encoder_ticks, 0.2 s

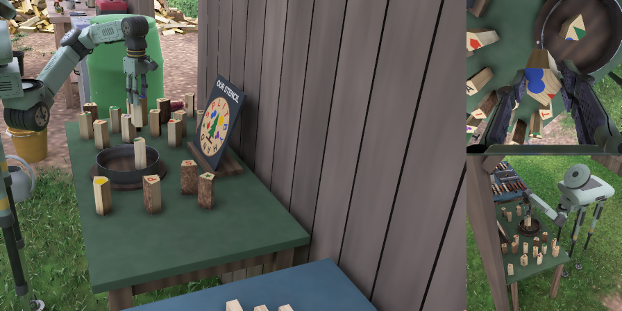R joints -52 118 61 108 54 105 -13, 595 -80 251, 0 1 -100, -82 -58 0, 44. Torso joints 585. Base. Camera 231 -1570 775, 40 80 -44, 90 -43 4
1455,3386,2747,3282,2660,3243,1894,44,585,0,0,2048

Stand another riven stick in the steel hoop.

1484,3394,2725,3331,2629,3224,1830,39,585,0,0,2048
